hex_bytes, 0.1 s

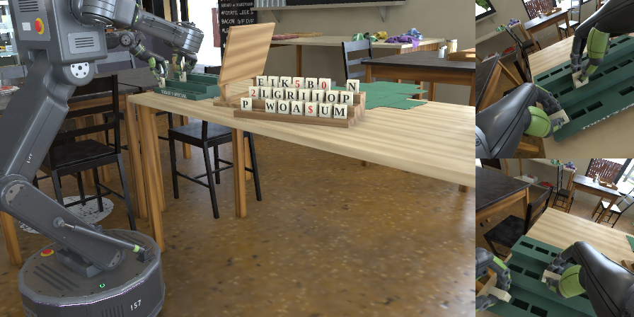R -250 256 1991, -27 92 29, 77 3 64, 7, tips 15 34 124, 24 55 126, 7 56 125, -10 43 56, -22 41 51. L -354 284 2022, 22 95 -22, -76 2 -65, 7, tips 15 -36 125, 24 -58 124, 7 -58 125, -11 -43 56, -22 -42 51. Base. Camera 1127, -1 32 95, 100 4 0

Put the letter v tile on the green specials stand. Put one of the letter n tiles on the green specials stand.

8068007F2800800800FFF7FA7B281380783480D80682780D8008008008008008008048007F1800800800FFF8008488138077D380C8067CD813800800800800800800800800800
